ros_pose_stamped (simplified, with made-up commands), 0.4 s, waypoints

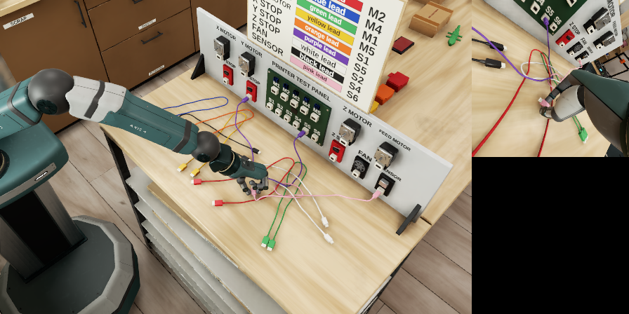R 570 520 16, 12 -2 -99, 61 79 5, 4, tips 15 32 124, 16 59 126, 6 43 74. Base. Camera 1023 33 1009, -45 42 -78, 69 73 -1
pose: {position: {x: 0.5704, y: 0.5195, z: 0.0162}, orientation: {x: 0.324, y: 0.944, z: 0.009, w: 0.059}}
gripper: {position: 0.0044}
thumb: {thumb_x: 0.0153, thumb_y: 0.0320, thumb_z: 0.1242}
index: {index_x: 0.0156, index_y: 0.0595, index_z: 0.1257}
middle: {middle_x: 0.0065, middle_y: 0.0433, middle_z: 0.0744}
base: {forward: 0.0000, left: 0.0000, turn_left: 0.000}

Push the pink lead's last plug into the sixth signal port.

pose: {position: {x: 0.5694, y: 0.5178, z: 0.0160}, orientation: {x: 0.324, y: 0.944, z: 0.008, w: 0.059}}
gripper: {position: 0.0000}
thumb: {thumb_x: 0.0153, thumb_y: 0.0366, thumb_z: 0.1235}
index: {index_x: 0.0159, index_y: 0.0538, index_z: 0.1243}
middle: {middle_x: 0.0065, middle_y: 0.0433, middle_z: 0.0725}
